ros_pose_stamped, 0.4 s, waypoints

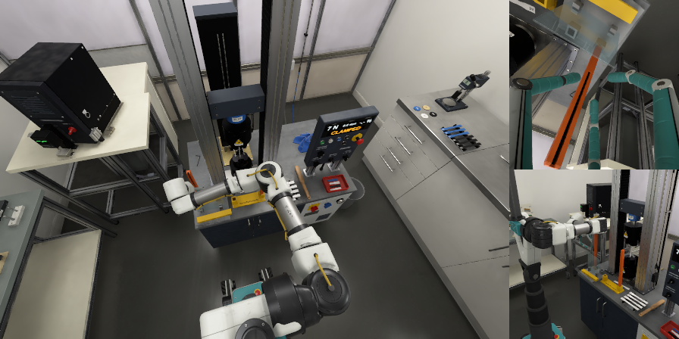R 607 172 274, 42 -3 -91, 6 100 0, 48, tips 0 -31 200, 26 15 199, -26 15 199. Base. Head -15 57. Camera 51 -20 1244, 52 -14 -84, -26 -97 0
pose: {position: {x: 0.6068, y: 0.1718, z: 0.2740}, orientation: {x: 0.031, y: 0.976, z: -0.008, w: 0.215}}
gripper: {position: 0.0482}
thumb: {thumb_x: 0.0000, thumb_y: -0.0308, thumb_z: 0.1996}
index: {index_x: 0.0263, index_y: 0.0154, index_z: 0.1993}
middle: {middle_x: -0.0261, middle_y: 0.0153, middle_z: 0.1994}
base: {forward: 0.0000, left: 0.0000, turn_left: 0.000}
head: {pan: -0.262, tilt: 0.994}

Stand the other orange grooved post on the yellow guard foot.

pose: {position: {x: 0.6654, y: 0.1698, z: 0.2153}, orientation: {x: 0.036, y: 0.975, z: -0.005, w: 0.219}}
gripper: {position: 0.0484}
thumb: {thumb_x: 0.0000, thumb_y: -0.0309, thumb_z: 0.1999}
index: {index_x: 0.0266, index_y: 0.0151, index_z: 0.1993}
middle: {middle_x: -0.0266, middle_y: 0.0152, middle_z: 0.1993}
base: {forward: 0.0000, left: 0.0001, turn_left: 0.000}
head: {pan: -0.264, tilt: 0.991}
